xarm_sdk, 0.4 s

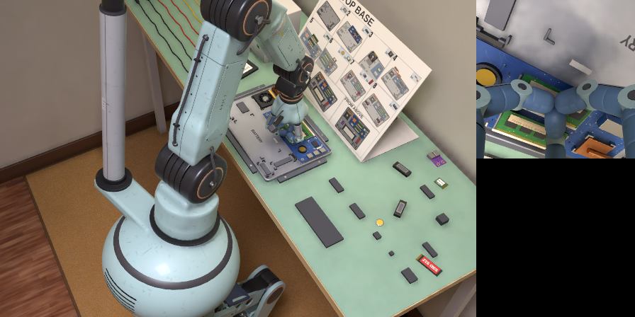R 311 18 14, 1 0 -100, 27 96 0, 2, tips 0 -10 130, 8 4 130, -8 4 130. Base. Camera -512 -629 1199, 44 45 -78, 71 -70 0
arm.set_servo_cartesian([311.2, 18.1, 13.5, -180.0, 0.7, 164.0])
arm.set_gripper_position(15)
arm.move_thumb(0.0, -10.1, 129.7)
arm.move_index(7.5, 3.9, 129.5)
arm.move_middle(-8.0, 4.3, 129.6)
base.move(0.0, 0.0, 0.0)

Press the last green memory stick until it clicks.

arm.set_servo_cartesian([311.4, 18.1, 1.8, -180.0, 0.7, 164.0])
arm.set_gripper_position(79)
arm.move_thumb(0.0, -14.1, 133.6)
arm.move_index(12.8, 8.2, 134.1)
arm.move_middle(-13.0, 7.6, 134.3)
base.move(0.0, 0.1, 0.0)
